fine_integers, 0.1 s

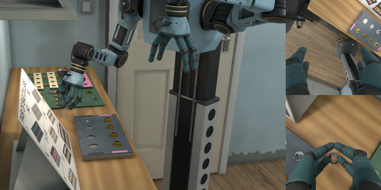R 446 -217 927, 42 3 -91, 9 -100 1, 0, tips 19 -4 131, 19 8 131, -19 17 131, -19 -14 131. L 431 289 1209, 0 0 -100, 0 -100 0, 112, tips 19 66 131, 19 -66 131, -19 -66 131, -19 66 131. Base. Camera 1281 969 1494, -69 -64 -34, -69 72 5
44592,-21666,92674,-30522,-1451,-6703,0,1858,-431,13097,1857,834,13079,-1857,1656,13109,-1857,-1358,13144,43103,28948,120947,31409,12,-24,11170,1856,6611,13104,1857,-6609,13104,-1857,-6608,13104,-1857,6614,13101,0,0,0

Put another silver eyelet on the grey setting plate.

45453,-13607,92726,-29711,-4530,-6523,0,1858,-214,12960,1857,354,12875,-1857,1029,12938,-1857,-718,12940,43109,28968,120947,31404,13,-11,11170,1856,6611,13104,1857,-6609,13104,-1857,-6608,13104,-1857,6614,13101,7,-3,-1
